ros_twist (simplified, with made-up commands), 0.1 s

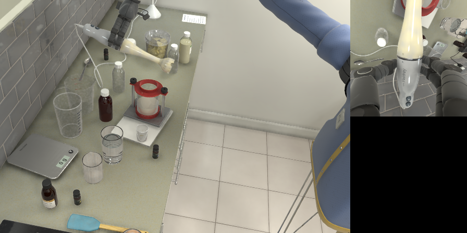R 975 -420 1209, 29 34 -90, -11 94 32, 51, tips 0 -37 176, 15 37 178, -15 37 178. Base. Camera 559 892 2022, 8 -75 -66, -98 -18 8

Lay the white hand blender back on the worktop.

twist: {linear: {x: -0.068, y: -0.199, z: -0.109}, angular: {x: -0.25, y: 0.50, z: -0.37}}
gripper: {position: 0.036}
thumb: {thumb_x: 0.000, thumb_y: 0.000, thumb_z: 0.000}
index: {index_x: 0.000, index_y: 0.000, index_z: 0.000}
middle: {middle_x: 0.000, middle_y: 0.000, middle_z: 0.000}
cmd_vel: {linear: {x: 0.000, y: 0.000}, angular: {z: 0.00}}
